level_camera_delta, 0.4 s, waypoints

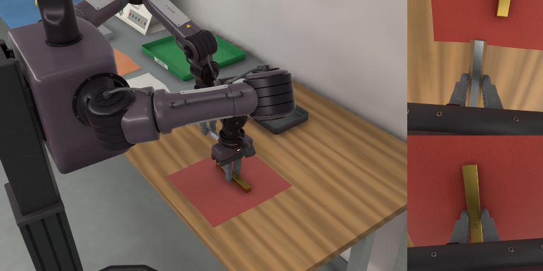R 38 896 1030, 0 100 0, -83 0 -55, 18. L -29 843 1192, 0 100 0, -83 0 -55, 21. Base. Camera 909, -3 59 81, 100 5 0

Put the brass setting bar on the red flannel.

R501497498500500500515 L501499498500500500479 B500500500
